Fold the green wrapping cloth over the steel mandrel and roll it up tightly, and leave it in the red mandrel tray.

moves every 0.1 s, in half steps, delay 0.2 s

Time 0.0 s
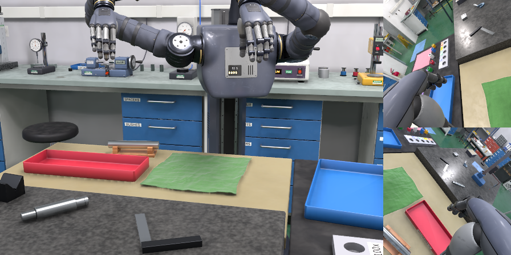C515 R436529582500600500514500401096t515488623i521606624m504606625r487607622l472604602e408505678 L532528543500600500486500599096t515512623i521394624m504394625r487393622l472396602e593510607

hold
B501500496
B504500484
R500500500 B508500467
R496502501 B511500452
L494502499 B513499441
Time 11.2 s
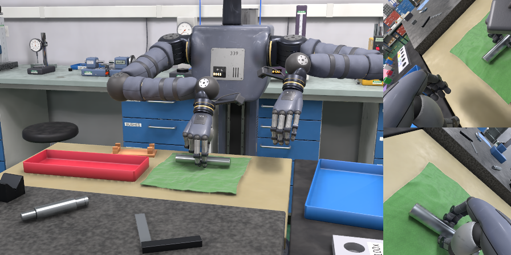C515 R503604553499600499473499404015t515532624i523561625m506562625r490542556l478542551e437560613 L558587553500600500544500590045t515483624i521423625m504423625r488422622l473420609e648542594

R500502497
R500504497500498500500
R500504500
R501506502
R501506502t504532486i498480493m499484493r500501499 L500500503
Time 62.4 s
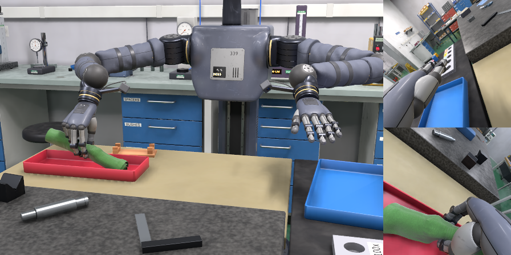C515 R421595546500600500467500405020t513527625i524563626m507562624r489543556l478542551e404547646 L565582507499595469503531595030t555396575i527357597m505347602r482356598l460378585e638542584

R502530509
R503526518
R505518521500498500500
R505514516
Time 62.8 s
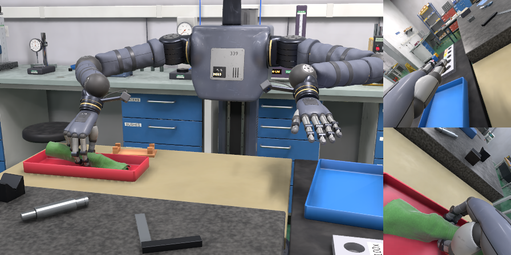C515 R421602548500600499467499406020t513527625i524562626m507563625r489543556l478542551e403550648 L565582507499595470503531595030t555396575i527357597m505347602r482356598l460378585e638542584

R502512509
R501506504
hold
hold
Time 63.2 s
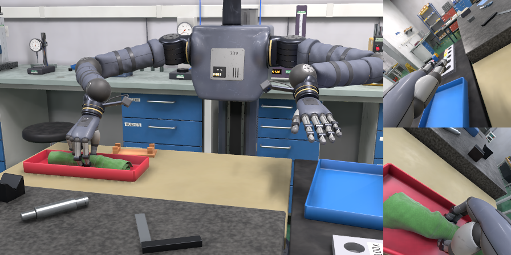C515 R422605550500600499468499405019t513528624i524561626m507563625r489543556l478542551e403551650 L565582507499595469503531595030t555396575i527357597m505347602r482356598l460378585e638542584

hold
Rt505534487
R501502502t505531488i497484494m499487494
R501500502t503516495i499496497m499498497r500499502l500500502
Rt502495500i500511500m499511500r501498507l501497505
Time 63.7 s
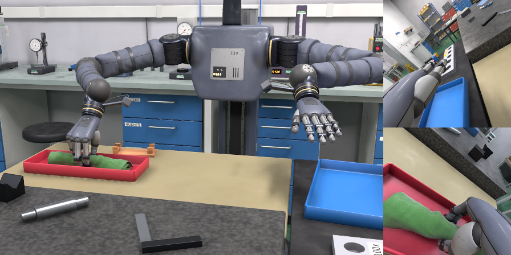C515 R422605550500600499468499405019t513528624i524561626m507563625r489543556l478542551e403551650 L565582507499595469503531595030t555396575i527357597m505347602r482356598l460378585e638542584

R500498500t502486500i501516500m499516500r500498506l501498507
R500490500t502484500i500516499m500514500
R500480500i500509499r500500502l500500504
R500466500t500497500i500503500m500502500r500500502l500500502
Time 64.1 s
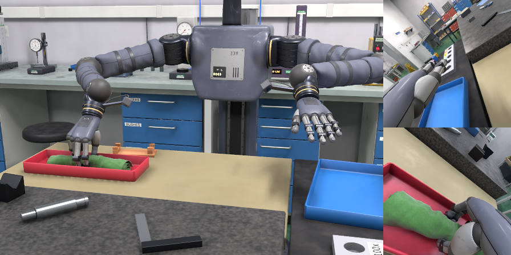C515 R422604550500600499468499405040t515520624i524575626m506576625r490540562l479539557e403550650 L565582508499595469503531595030t555396575i527357597m505347602r482356598l460378585e638542584

R500448500m500499500r500500502
R500432500i500499500r500500502e496470498
R500426500i500499500r500500502e496466498
R502426499
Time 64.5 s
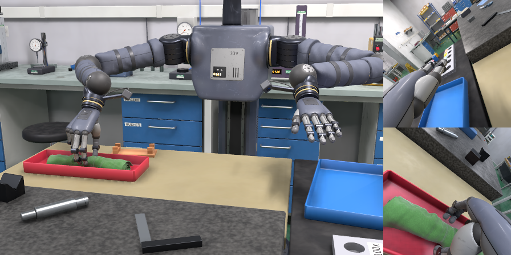C515 R422596550500600499468499405051t515514624i524580625m506580625r490540564l478539559e402546650 L565582508499595469503531595030t555396575i527357597m505347602r482356598l460378585e638542584

R502428499
R500438500
R500454500
R500472500
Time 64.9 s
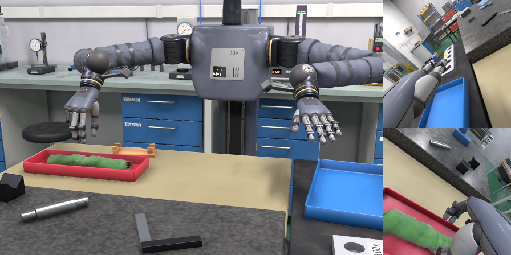C515 R422580550500600499468499405050t515514624i524579625m506580625r490540566l478539560e402541649 L565582508499595469503531595030t555396575i527357597m505347602r482356598l460378585e638542584

hold
hold
R500500500
hold
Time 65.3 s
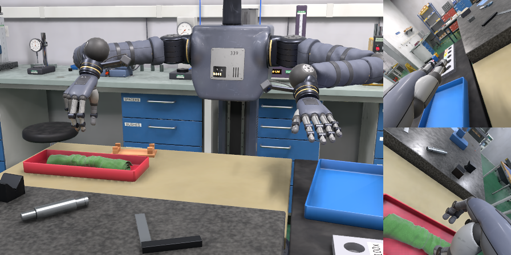C515 R422575550500600499468499405050t515514624i524579625m506580625r490540566l478539560e402540649 L565582508499595469503531595030t555396575i527357597m505347602r482356598l460378585e638542584

hold
hold
hold
hold
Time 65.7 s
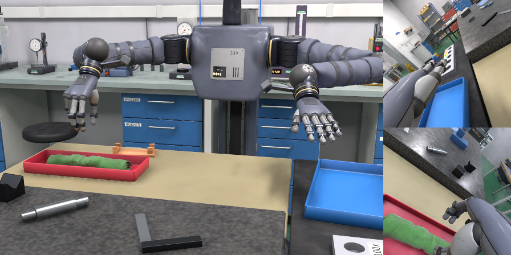C515 R422575550500600499468499405050t515514624i524579625m506580625r490540566l478539560e402540649 L565582508499595469503531595030t555396575i527357597m505347602r482356598l460378585e638542584

hold
hold
hold
hold
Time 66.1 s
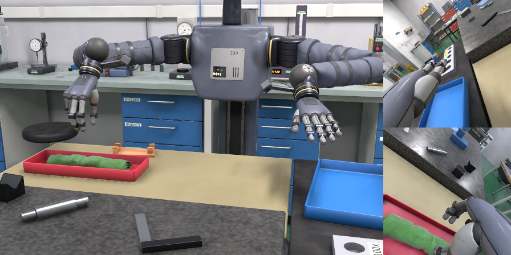C515 R422575550500600499468499405050t515514624i524579625m506580625r490540566l478539560e402540649 L565582508499595469503531595030t555396575i527357597m505347602r482356598l460378585e638542584

done
